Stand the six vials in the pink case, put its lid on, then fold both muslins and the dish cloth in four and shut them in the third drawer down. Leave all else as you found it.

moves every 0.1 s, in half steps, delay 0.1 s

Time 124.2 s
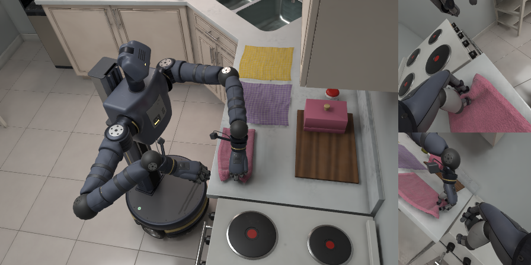C550 R473784432526597500597474501029t515524624i524569625m506569625r490540566l479539559e369777405 L508816453502599513515487598003t514466624i524449626m506449626r490460559l479461554e509764549

L500504502
L501490504498502500500r499499499l500499499
L501476508496502501500l500499499
L502468514494500501500r500499499
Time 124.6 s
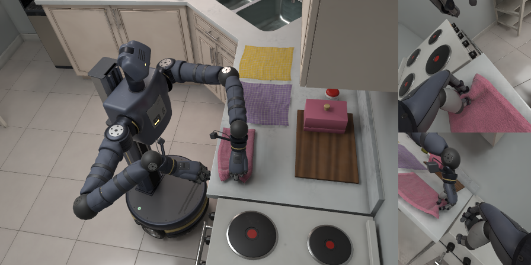C550 R473784431526597500597474501029t515524624i524569625m506569625r490540566l479539559e369777405 L507815453502599512516488598003t514466624i524449626m506449626r490459557l479460552e510764550

L503466518494500501500m497528481r500499499l500499499
L503468520494500501500
L505470519492500501500
L505470521490500501500i490529484r500499500
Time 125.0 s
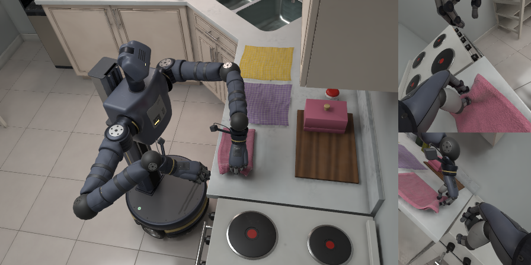C550 R473784432526597500597474501029t515524624i524569625m506569625r490540566l479539559e369777405 L508808456501600508516492598003t514467624i524449626m506449626r490458556l478458551e512762555

L504472526490500501500
L504474528490500503500
L504474530490500503500t510445463e511492545
L505478532488500502500m496528480
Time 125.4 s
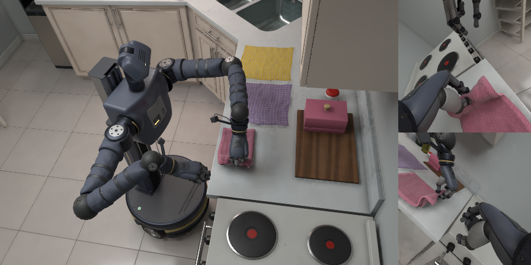C550 R473784432526597500597474501029t515524624i524569625m506569625r490540566l479539559e369777405 L509802461500600500516500599002t514467625i525450626m506449626r490457556l478458551e514761563

L505480534486500502500
L505482536486500504500
L507484535486500504500
L507486537486500502500
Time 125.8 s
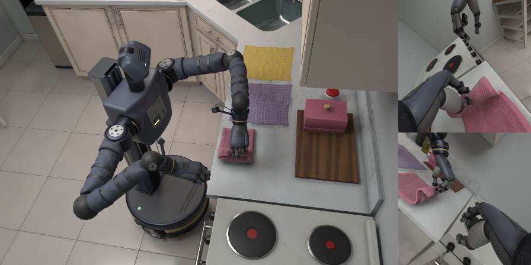C550 R473784431526597500597474501029t515524624i524569625m506569625r490540566l479539559e369777405 L510797468498600491516509598002t514467625i525450626m507449626r490457556l478458551e517761575

L506488538486500502500
L506490538484502502500
L508494539484502502500t509445463e502516558
L508496539484500504500
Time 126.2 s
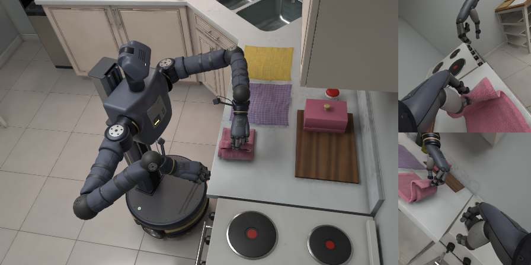C550 R473784431526597500597474501029t515524624i524569625m506569625r490540566l479539559e369777405 L511795476497598480516520597002t515467624i525450626m507449626r490457556l478458551e518765587

L506498540484500504500
L506502540486500502500
L508504539486500502500
L507506537486500502500
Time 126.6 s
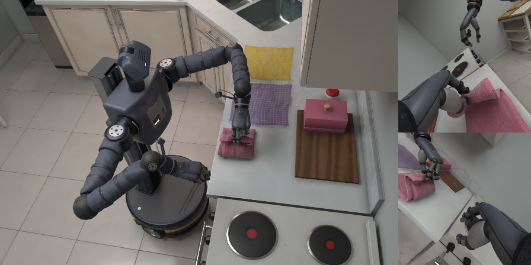C550 R473784431526597500597474501029t515524624i524569625m506569625r490540566l479539559e369777405 L513794484495595469515531594002t514466624i525450626m507449627r490457556l478458551e518769599

L505510536486500502500
L505512534486500504500
L507514531486502504500
L507518531486502502500
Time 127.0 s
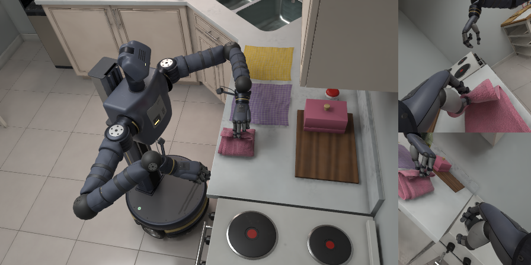C550 R473784431526597500597474501029t515524624i524569625m506569625r490540566l479539559e369777405 L514796491493591459514541590002t514466624i525450626m507449627r490457556l478458551e516776610

L504518530488500502500
L504520528488500502500
L504522526488500502500
L503526524490500501500
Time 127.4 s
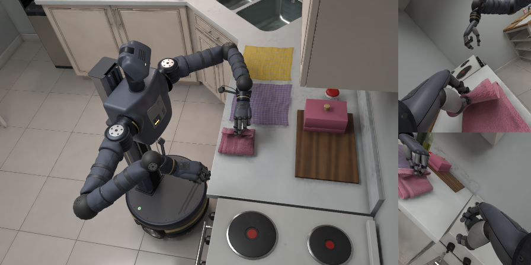C550 R473784432526597500597474501029t515524624i524569625m506569625r490540566l479539559e369777405 L515800497492587451514550586002t514466624i525449626m507449627r490457556l478458551e513783618

L503526520492500503500
L503526518492502503500
L502528516494502501500e488520518
L502530512496500501500e490514516
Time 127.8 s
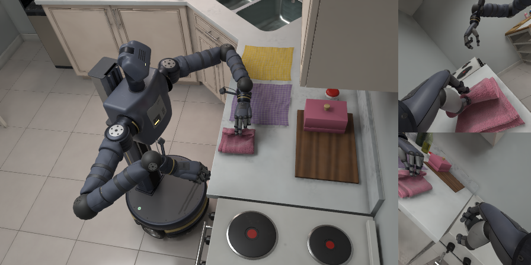C550 R473784431526597500597474501029t515524624i524569625m506569625r490540566l479539559e369777405 L516805502491583445514555582002t514466624i525449626m507449627r490457556l478458551e510789624

L501526510496500501500
L501516506
L500506502498500500500
hold
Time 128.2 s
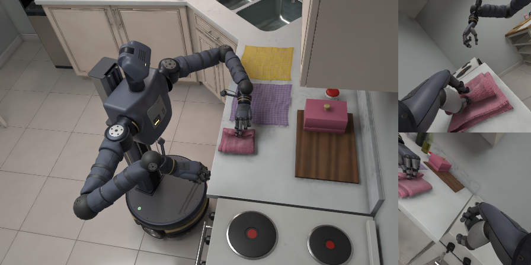C550 R473784432526597500597474501029t515524624i524569625m506569625r490540566l479539559e369777405 L516810504490582443514557581002t514466624i525449626m507449627r490457556l478458551e508792627

hold
L500498500t508450469i491525486m496525482l500500501
L500496500t504470487i497506497m498509492r500500503
L500494500t501499499i499489500m499489498r500502505l501502504
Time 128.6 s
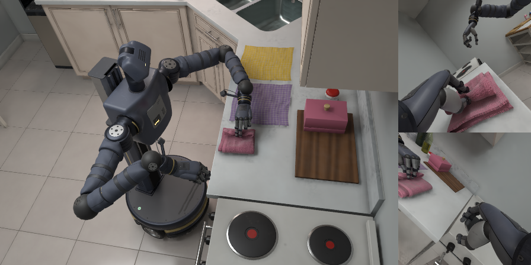C550 R473784432526597500597474501029t515524624i524569625m506569625r490540566l479539559e369777405 L516810504491582443514558581002t514465624i525448626m507448627r490457556l478458551e508792627

L498494502t501511500i500482500m500483498r500503508l501503507
L499494504t501515501i499481499m501484499
L501494506t501515501i499488498m501488500r500501505
L501494510t500505500i499498499m500497500r500500502l500500502
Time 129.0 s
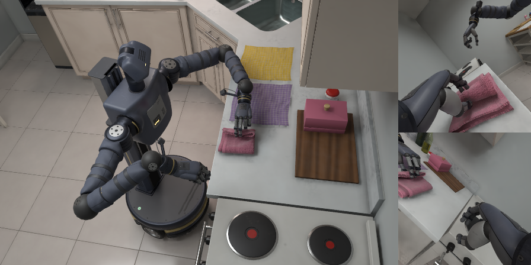C550 R473784431526597500597474501029t515524624i524569625m506569625r490540566l479539559e369777405 L516809504491582443514558580031t515475624i524429626m506430625r490460564l479461558e508792627

L502494514t500499500m500501500
L503494520i500503500m500503500
L504492526502500500500
L504492530506496499500i500501500
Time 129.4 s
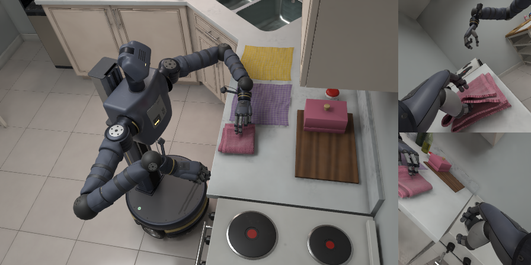C550 R473784431526597500597474501029t515524624i524569625m506569625r490540566l479539559e369777405 L517808508490582443514558581032t515477624i524430625m506430625r490460566l478461559e506791629

L504490530512492498500
L504488530516490498500
L506484529516490498500
L504478528516490500500
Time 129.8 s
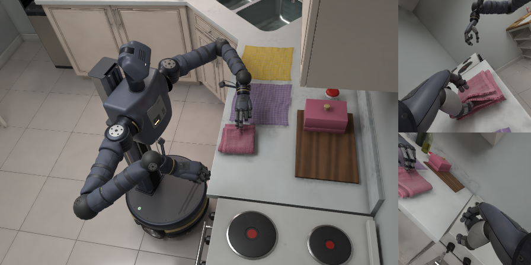C550 R473784431526597500597474501029t515524624i524569625m506569625r490540566l479539559e369777405 L518805515495587450509550586031t515477624i524430625m506430625r490460566l478461559e504787634

L503468524516490500500
L503458520516490500500e499464506
L500452514514492498500e500466500
L499466506508496499500e502478498
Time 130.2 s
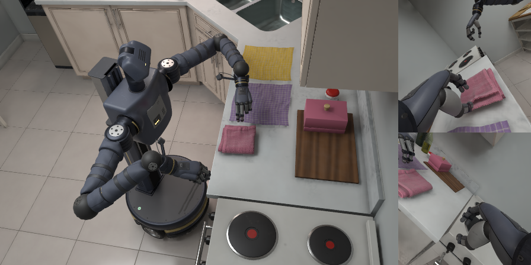C550 R473784432526597500597474501029t515524624i524569625m506569625r490540566l479539559e369777405 L519798520499592460503540592031t515477624i524430625m506430625r490460566l478461559e503780636

hold
L502500500
hold
hold
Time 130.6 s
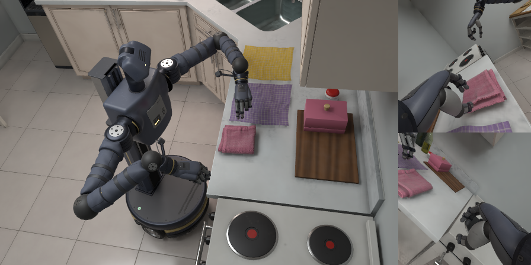C550 R473784432526597500597474501029t515524624i524569625m506569625r490540566l479539559e369777405 L519795520499593462502538593031t515477624i524430625m506430625r490460566l478461559e503777636

B500500503
B500500508
B500500515
B500500522
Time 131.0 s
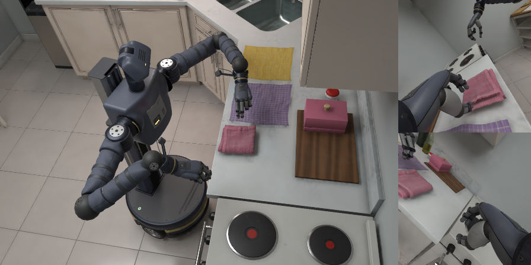C550 R475784432526597501596474503029t515524624i524569625m506569625r490540566l479539559e370777404 L519795522500593462501538593031t515477624i524430625m506430625r490460566l478461559e502777637

L500500502 B500500528
R500500502 L500500502500498500500 B500500533
B500500539
B500500544
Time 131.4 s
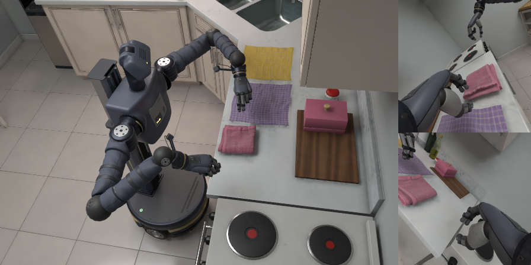C550 R484784440526597503596474511029t515524624i524569625m506569625r490540566l479539559e381777403 L520795533503593463492538592031t515477624i523430625m506430625r490460566l478461559e494777645

L500498502 B500500549
B500500554
R500500502500498500500 L500500502 B500500559
B500500563
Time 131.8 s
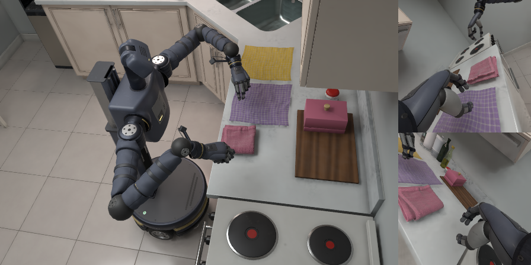C550 R499784455525597507593474526029t515524624i524569625m506569625r490540566l479539559e402777402 L521795552509593464478538590031t515477624i524430625m506430625r490460566l478461559e478777658

B500500567
R500498500 B500500571
B500500574
R500498502 B500500577
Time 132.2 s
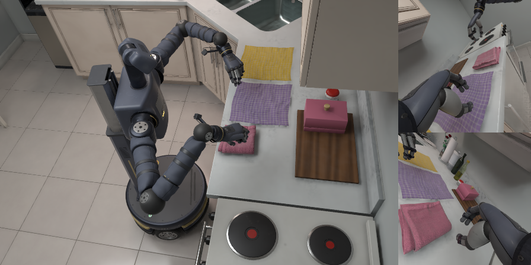C550 R515784478523597512585474545029t515524624i524569625m506569625r490540566l479539559e430777406 L516795578516593466460538583031t515477624i524430625m506430625r490460566l478461559e454777672

B500500580
L498500500 B500500582
B500500584
B500500585
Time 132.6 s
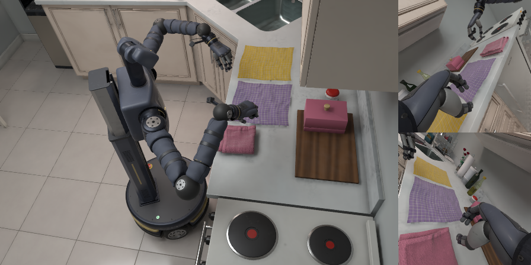C550 R527784509519597517572474564029t515524624i524569625m506569625r490540566l479539559e462777418 L504795606524593471441538571031t515477624i524430625m506430625r490460566l478461559e421777682

B500500586
B500500586
B500500586
B500500585
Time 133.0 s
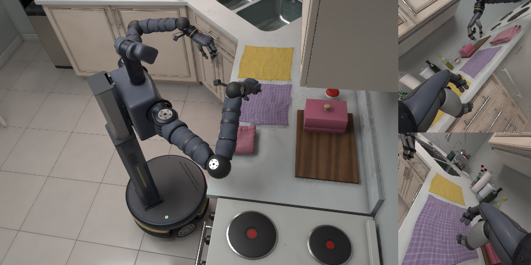C550 R532784543514597522553474581029t515524624i524569625m506569625r490540566l479539559e492777439 L484795631531593478424538554031t515477624i524430625m506430625r490460566l478461559e385777684

B500500584
B500500583
B500500581
B500500579
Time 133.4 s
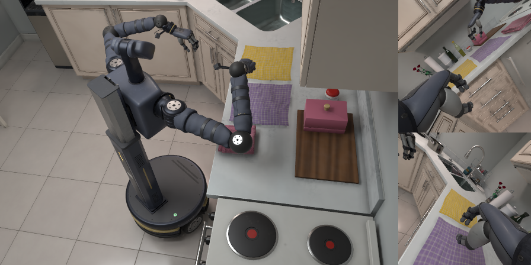C550 R528784577508597525531474591029t515524624i524569625m506569625r490540566l479539559e515777466 L460795650535593486413538533031t515477624i523430625m506430625r490460566l478461559e350777676

B500500576
B500500573
B500500569
B500500565
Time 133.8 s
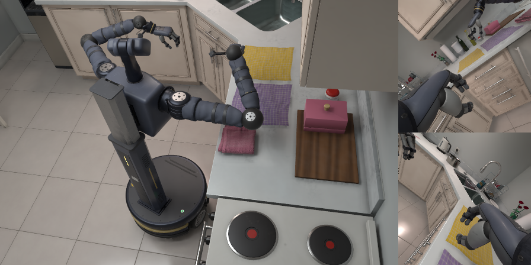C550 R517784606503597526510474596029t515524624i524569625m506569625r490540566l479539559e530777496 L434795662537593495408538513031t515477624i524430625m506430625r490460566l478461559e320777662

B500500561
B500500557
R502500498 B500500552
B500500546
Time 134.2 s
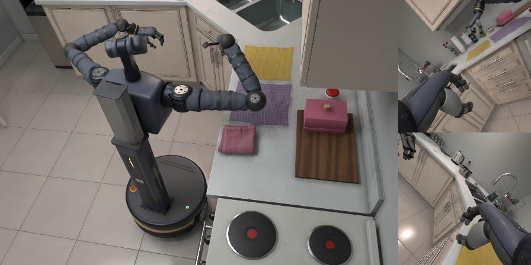C550 R503784627498597526492474596029t515524624i524569625m506569625r490540566l479539559e536777522 L412795667538593502407538496031t515477624i523430625m506430625r490460566l478461559e300777646

L502498500 B500500541
B500500535
B500500530
B500500524
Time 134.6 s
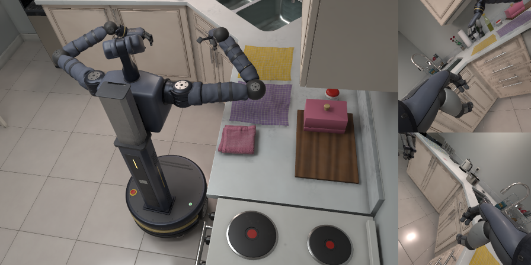C550 R493784638495597525481474595029t515524624i524569625m506569625r490540566l479539559e538777539 L397795668537593506409538485031t515477624i524430625m506430625r490460566l478461559e288777633

B500500518
R502500498500502500500 L502500500 B500500512
hold
B504500501
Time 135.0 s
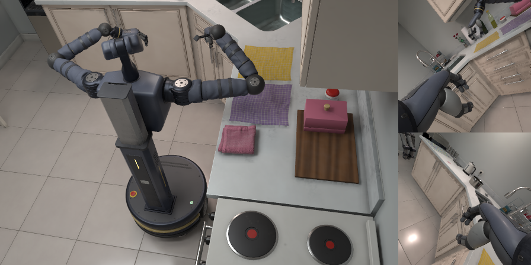C550 R488784643494597525477474594029t515524624i524569625m506569625r490540566l479539559e538777547 L391795668537593508409538480031t515477624i524430625m506430625r490460566l478461559e283777626

B512500499
B523500499
B534500500
B544500500
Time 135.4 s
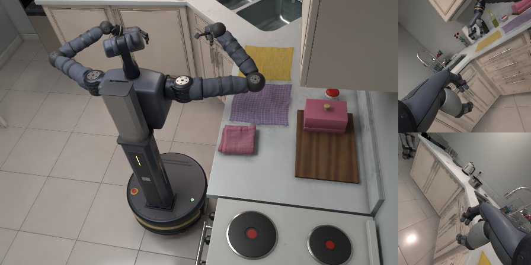C550 R490784649494596526477474594029t515524624i524569625m506569625r490540566l479539559e539777552 L393795673537593508409538481031t515477624i524430625m506430625r490460566l478461559e284777631

B553500500
B559500499
B563500499
B566500500
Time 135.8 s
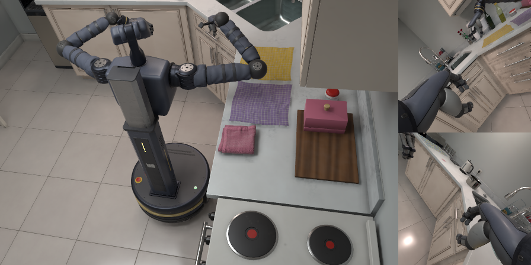C550 R495784672494597525477474594029t515524624i524569625m506569625r490540566l479539559e544777574 L398795697537593508409538481031t515477624i524430625m506430625r490460566l478461559e288777652

B567500500
B566500500
B562500500
B557500500
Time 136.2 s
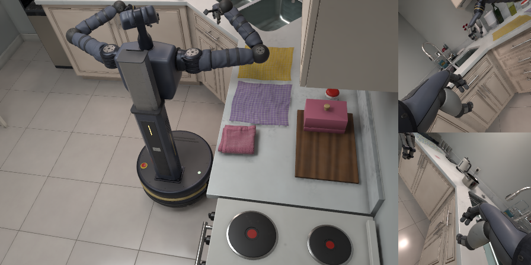C550 R502784700494597525477474594029t515524624i524569625m506569625r490540566l479539559e550777601 L405795725537593508409538481031t515477624i524430625m506430625r490460566l478461559e295777680

B550500499
B542500499
B532500500
B522500500
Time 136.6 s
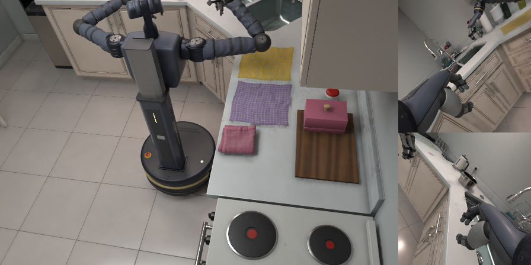C550 R507784721494597525477474594029t515524624i524569625m506569625r490540566l479539559e555777623 L410796746537593507409537481031t515477624i524430625m506430625r490460566l478461559e300777702

B511500500
hold
hold
hold
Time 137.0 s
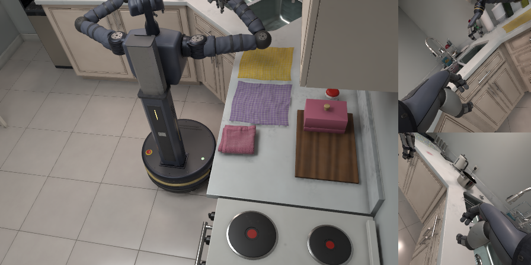C550 R507784724494597525477474594029t515524624i524569625m506569625r490540566l479539559e557777629 L411795749537593508409538481031t515477624i524430625m506430625r490460566l478461559e302777708

hold
hold
hold
hold
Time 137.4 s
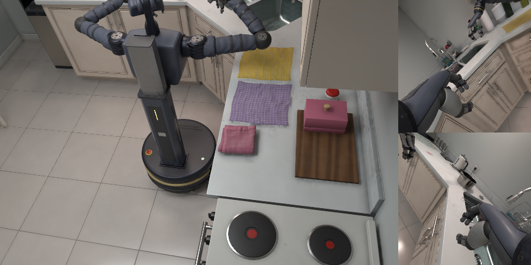C550 R507784724494597525477474594029t515524624i524569625m506569625r490540566l479539559e557777629 L410795749537593508409538481031t515477624i524430625m506430625r490460566l478461559e301777708

B500500499
B500500496
B500500489
B500500482
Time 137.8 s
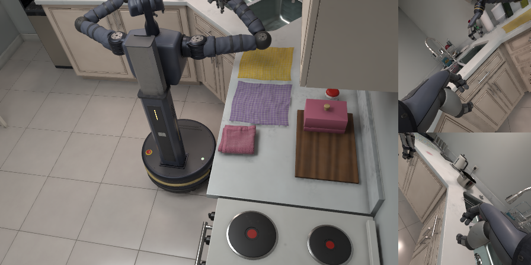C550 R508784724494597525478474594029t515524624i524569625m506569625r490540566l479539559e557777628 L411795749537593507409538481031t515477624i524430625m506430625r490460566l478461559e302777708

B500500475
R502500498 L502500500 B500500469
L502500500 B500500462
B500500456
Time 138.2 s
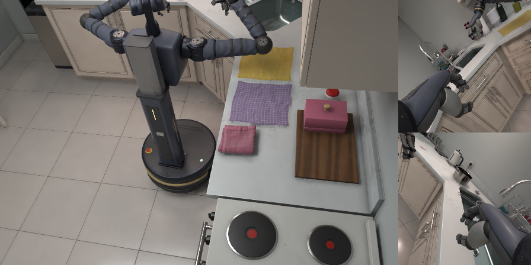C550 R516784716496597526486474596029t515524624i524569625m506569625r490540566l479539559e557777618 L421795749537593505408538489031t515477624i524430625m506430625r490460566l478461559e308777716

B500500451
R502500498 B500500446
B500500440
L502500500 B500500435
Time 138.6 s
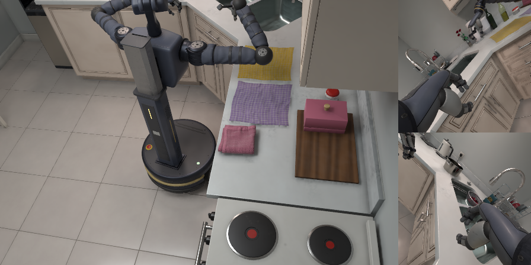C550 R529784699500597526500474597029t515524624i524569625m506569625r490540566l479539559e554777597 L440795747538593499407538503031t515477624i524430625m506430625r490460566l478461559e322777731

B500500431
B500500428
B500500425
B500500422
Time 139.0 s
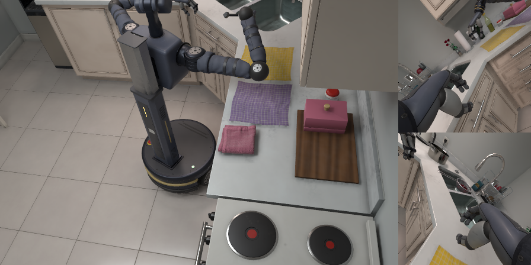C550 R542784673505597525521474594029t515524624i524569625m506569625r490540566l479539559e545777570 L466795739536593491410538522031t515477624i524430625m506430625r490460566l478461559e346777748

B500500419
L500498498 B500500417
B500500415
R500500498 B500500415
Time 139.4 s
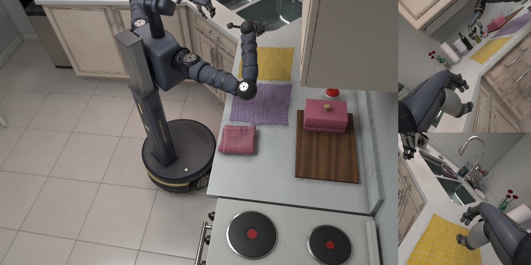C550 R550784641511597523543474586029t515524624i524569625m506569625r490540566l479539559e528777540 L492795723533593482418538544031t515477624i523430625m506430625r490460566l478461559e378777761

B500500415
B500500415
B500500416
B500500417
